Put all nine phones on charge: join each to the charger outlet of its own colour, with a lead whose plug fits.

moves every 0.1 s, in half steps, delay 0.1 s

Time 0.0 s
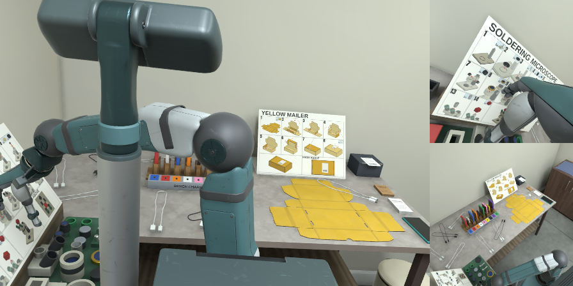C521 R401623429500600501407500536096t515488623i521606624m504606625e510554389

hold
Rm500498500
Ri498500500m500481499
Ri496500500m500456485
Ri495500500m501444462
Ri496500500m502456455
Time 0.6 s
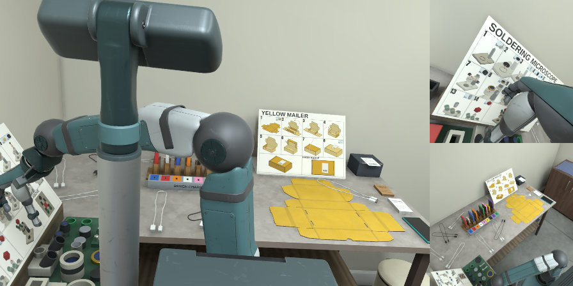C521 R401623429500600501407500536087t515488623i519605624m504575619e510554389

Rm502479467
Rm501495485
Rm501498493
Rm500500495
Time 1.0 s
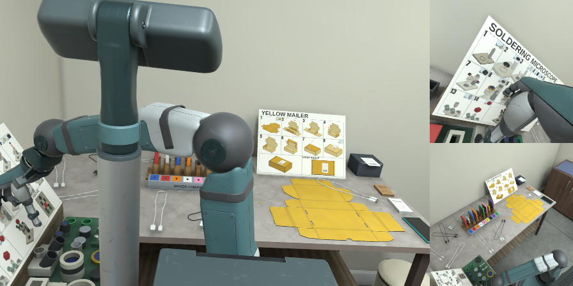C521 R401623429500600501407500536071t515488623i516605624m506544579e510554389

R500498500
R500492500e500492500
R500482500e500482500
R500474500e500472500
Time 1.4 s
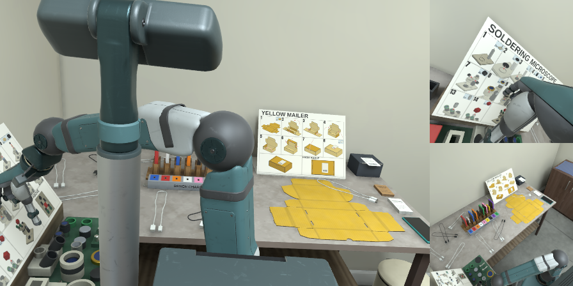C521 R401622429500600501407500536071t515488623i516605624m506544574e510553389

R502468499e500466500
R502460499e500462500
R500452500e502460499
R500448500e502460499
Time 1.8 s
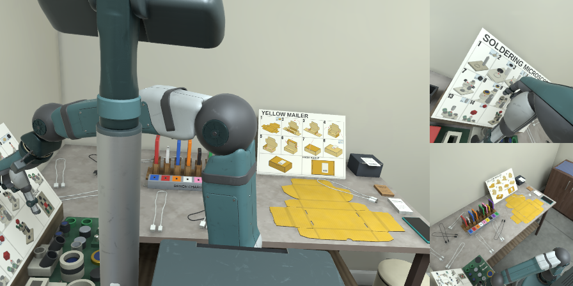C521 R401613429500600501407500536071t515488623i516605624m506544574e510546389

R500456500e500460500
R500460500e500460500
R500462500e500460500
R500460500e500460500
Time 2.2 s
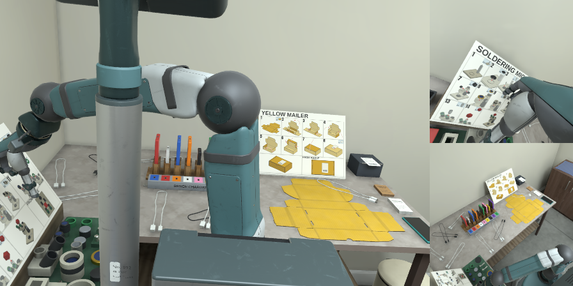C521 R401604429500600501407500536071t515488623i516605624m506544574e510537389

R500458500e500460500
R500460500e500460500
R500462500e500460500
R500460500e500460500
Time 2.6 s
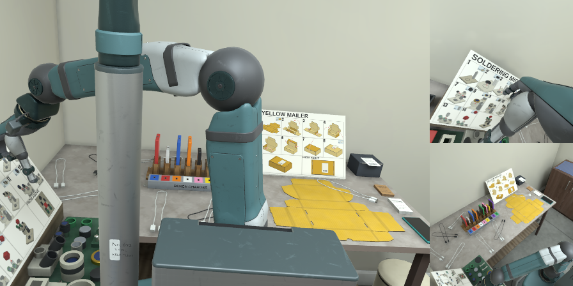C521 R401595429500600501407500536071t515488623i516605624m506544574e510528389

R500460500e500460500
R500462500e500460500
R500460500e500460500
R500460500e500460500
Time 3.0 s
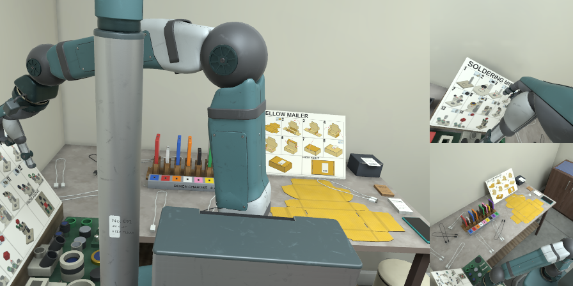C521 R401586429500600501407500536071t515488623i516605624m506544574e510519389

R502460499e500460500
R502460499e500460500
R500460500e500460500
R500460500e500460500
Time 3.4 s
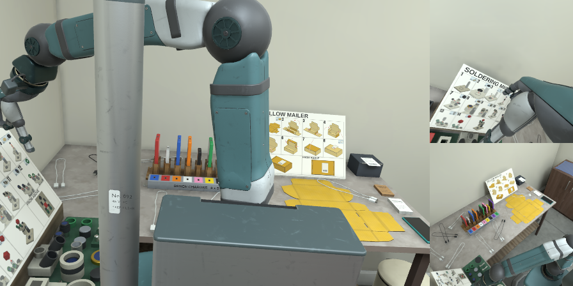C521 R401577428500600501407500536071t515488623i516605624m506544574e510510389

R500458500e500460500
R500458500e500460500
R501460502e500460500
R501464502e500460500
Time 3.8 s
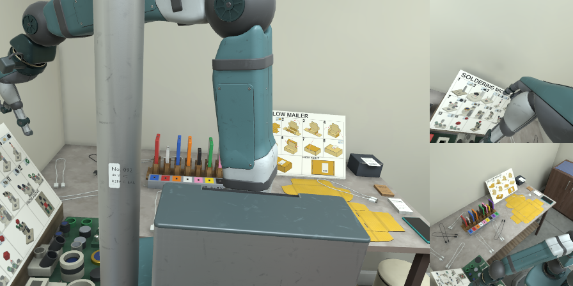C521 R401568429500600501407500536071t515488623i516605624m506544574e510502389

R500462500e500460500
R500460500e500460500
R500460500e500460500
R502462499e500460500
